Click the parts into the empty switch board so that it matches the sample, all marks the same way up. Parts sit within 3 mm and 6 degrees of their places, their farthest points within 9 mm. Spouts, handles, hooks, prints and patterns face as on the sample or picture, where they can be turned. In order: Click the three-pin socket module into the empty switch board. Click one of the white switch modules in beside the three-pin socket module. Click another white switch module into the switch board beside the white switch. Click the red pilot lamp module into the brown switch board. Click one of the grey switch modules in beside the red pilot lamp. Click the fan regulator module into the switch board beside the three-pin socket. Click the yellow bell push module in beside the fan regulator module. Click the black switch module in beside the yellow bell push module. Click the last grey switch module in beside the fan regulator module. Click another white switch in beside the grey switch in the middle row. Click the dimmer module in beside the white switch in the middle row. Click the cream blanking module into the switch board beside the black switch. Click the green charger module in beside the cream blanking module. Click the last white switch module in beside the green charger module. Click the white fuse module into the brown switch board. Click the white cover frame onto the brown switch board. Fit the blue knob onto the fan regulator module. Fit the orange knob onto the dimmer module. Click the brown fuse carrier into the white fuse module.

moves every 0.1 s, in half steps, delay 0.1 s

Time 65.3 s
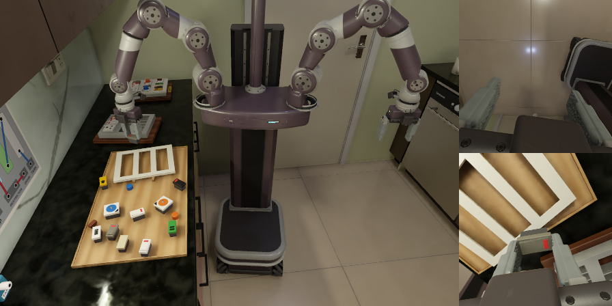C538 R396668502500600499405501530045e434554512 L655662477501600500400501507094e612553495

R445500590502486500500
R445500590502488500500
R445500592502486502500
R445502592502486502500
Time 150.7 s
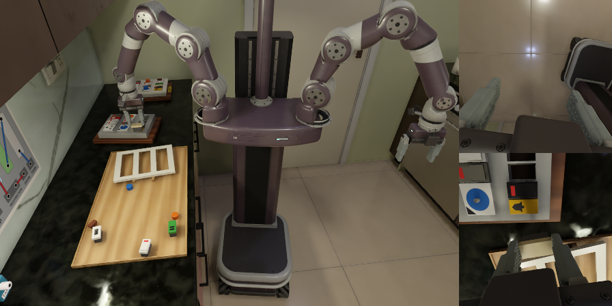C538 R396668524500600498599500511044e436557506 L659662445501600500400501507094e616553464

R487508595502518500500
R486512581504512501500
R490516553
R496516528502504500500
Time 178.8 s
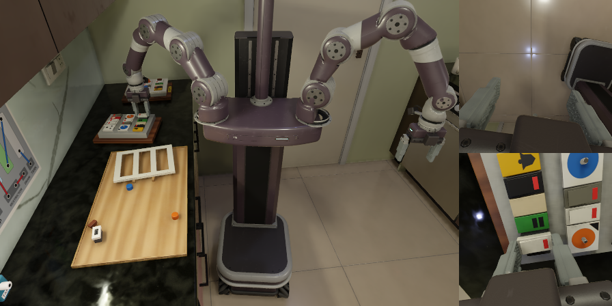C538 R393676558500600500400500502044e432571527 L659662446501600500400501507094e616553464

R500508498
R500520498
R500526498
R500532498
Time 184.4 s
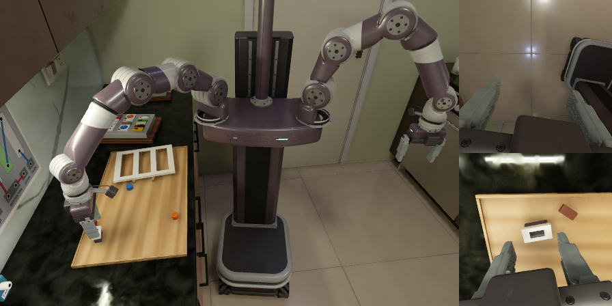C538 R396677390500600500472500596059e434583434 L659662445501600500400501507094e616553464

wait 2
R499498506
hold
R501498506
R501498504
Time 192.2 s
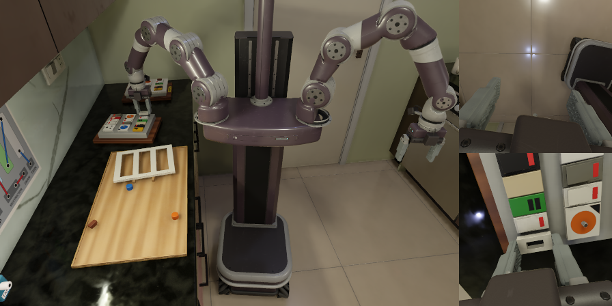C538 R393677564500600500400500502045e432574531 L659662446501600500400501507094e616553464

R501532496
R501530496
R501536496
R501532496
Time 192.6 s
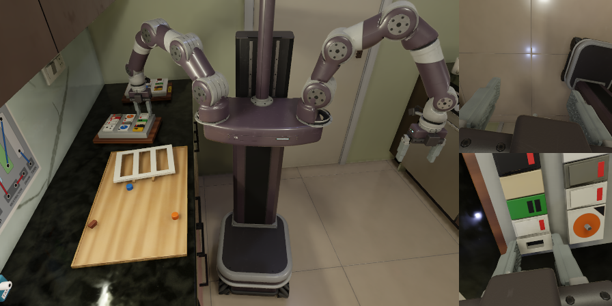C538 R393680564499600500400499502045e431576532 L659662445500600500400500507094e616553464

R501524496
R501510496
R501496496
R501494496
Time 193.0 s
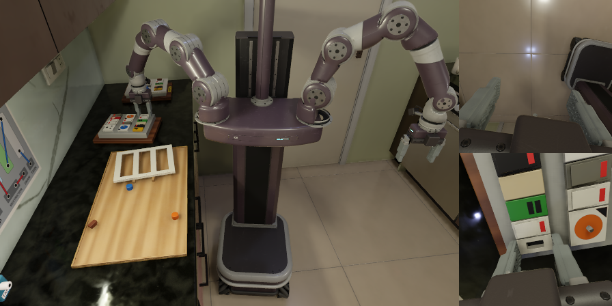C538 R393680564499600500400499502045e431576531 L659662445501600500400501507094e616553464

hold
hold
R501494496500498498510
R501494496500498498509
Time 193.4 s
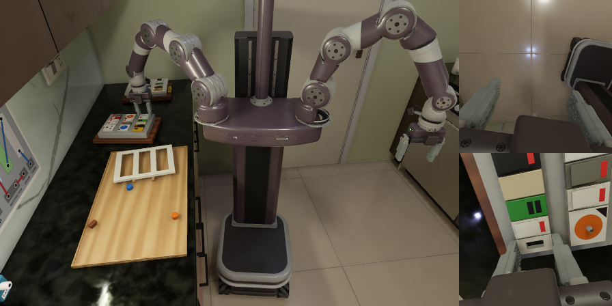C538 R393680564499600500400499502055e431575531 L658662446501600500400501507094e616553464

R501492496
R501480494
R501466486500500500484
R507468448
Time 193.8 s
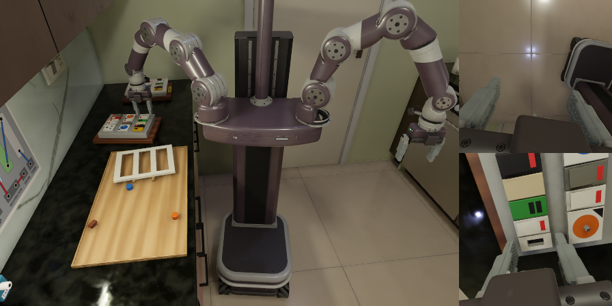C538 R393676563500600500400500501038e432572529 L658662446501600500400501507094e616553464

R512478408500498500500
R512490390500494500500
R512496388498492500500
R514500388498490498500
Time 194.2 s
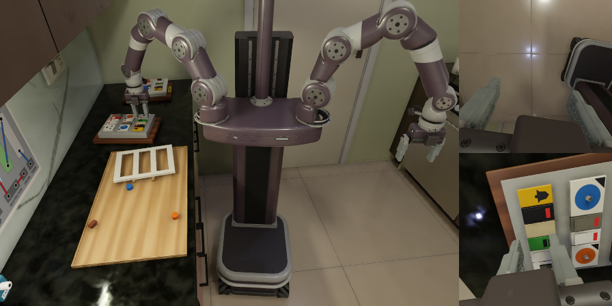C538 R395673544499600501400500499038e434565520 L659662445501600500400501507094e616553464

R514500388498490498500
R512500388498490500500
R514500388498490500500
R514500388498490500500
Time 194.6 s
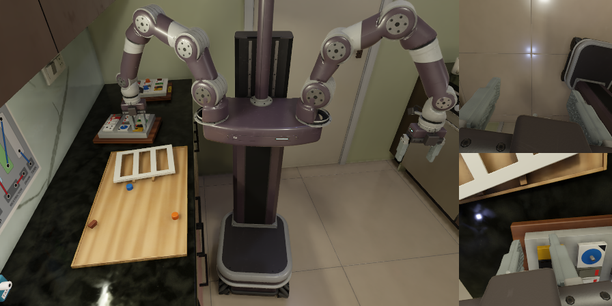C538 R398673520500600501400500492038e434560507 L659662445501600500400501507094e616553464

R512498388498490500500
R512500388498490500500
R514500388498492500500
R512500388498492500500
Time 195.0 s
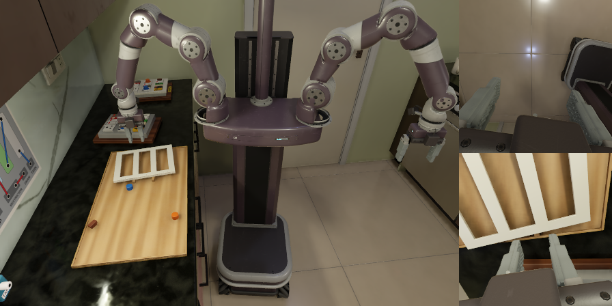C538 R401673496500600501401500484038e435557494 L659662445501600500400501507094e616553464

R512500390498490500500
R512506400498492500500
R511512414498494500500
R507516442
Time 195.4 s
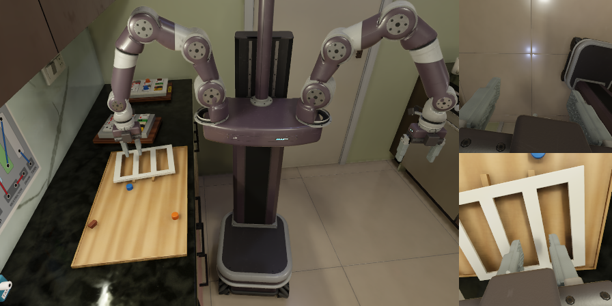C538 R404674474500600501402500478038e436556481 L659662445501600500400501507094e616553464

R503518470
R501512488
hold
R500500500
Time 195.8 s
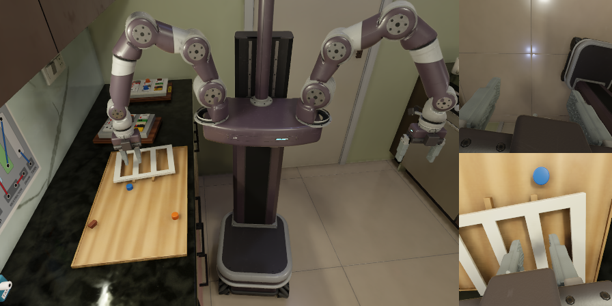C538 R404677467500600501403500477038e435558475 L659662445501600500400501507094e616553464

hold
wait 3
R500500502
hold
R500500502
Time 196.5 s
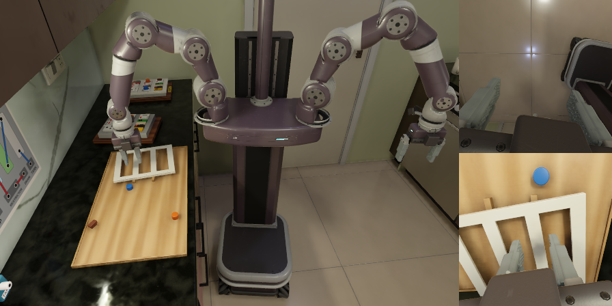C538 R404677467500600500403500477038e435559476 L659662445501600500400501507094e616553464

hold
hold
R502516500500500502500
R502532502
R500538502
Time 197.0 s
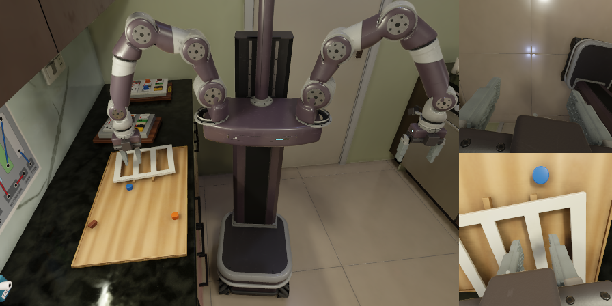C538 R404679468500600500403500477038e434559476 L659662445501600500400501507094e616553464

R500536500
R500522500
R500508500
hold
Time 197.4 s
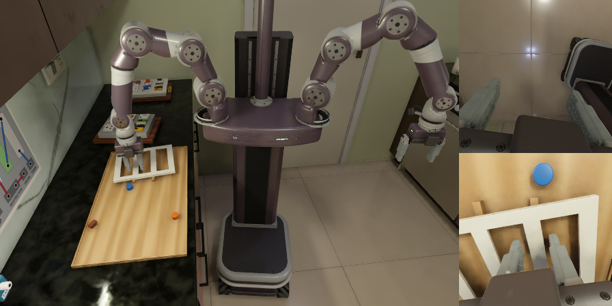C538 R404686468500600500403500477038e430565475 L658662445501600500400501507094e616553464

hold
R500500500500500502462
hold
hold
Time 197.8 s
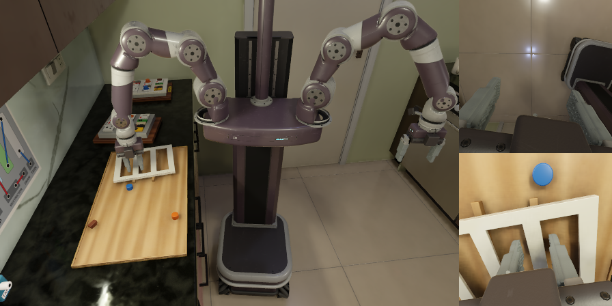C538 R404686468499600500403499477038e430565475 L659662445501600500400501507094e616553464

hold
hold
hold
hold
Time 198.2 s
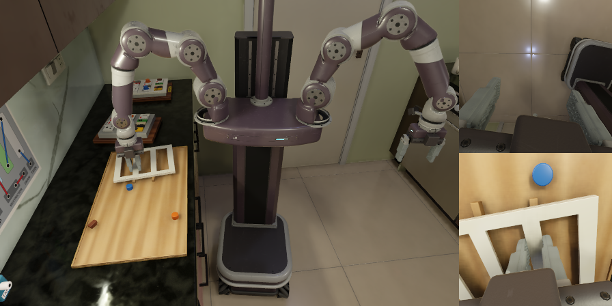C538 R404686468499600500403499477021e430565475 L659662445501600500400501507094e616553464

hold
R500496500
R500480500
R499462504
R492442517
R483432531500502498500
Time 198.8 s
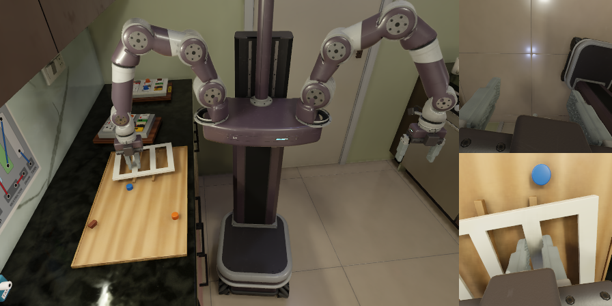C538 R404682468498600500403498477021e432562475 L658662445501600500400501507094e616553464

R472448555500504498500
R459474577500506500500
R452492588502510498500
R449498591502510498500
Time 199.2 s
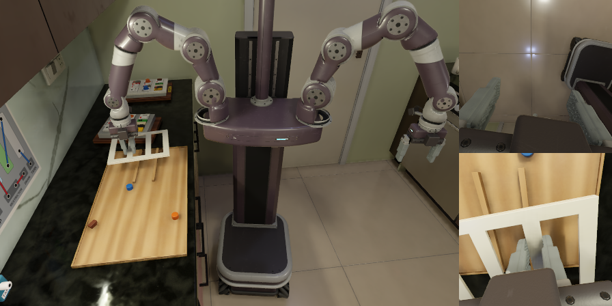C538 R397672482499600499402499481021e434557486 L659662445501600500400501507094e616553464

R451500592502510500500
R452500590502510500500
R452498590502510500500
R454500590502510500500
